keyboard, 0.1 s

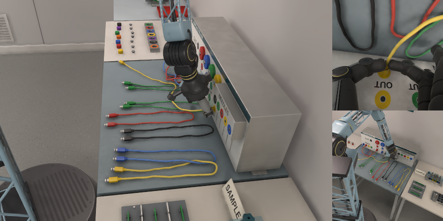R 167 670 863, 40 91 12, -27 -1 96, 2, tips 0 -15 157, 30 97 176, 0 10 160, -30 95 176. Camera 1566, 2 62 79, 100 -3 0

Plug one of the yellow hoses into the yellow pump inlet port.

> x2 thumb 0 -1 1 index 0 1 -1 middle 0 1 0 ring 0 1 -1
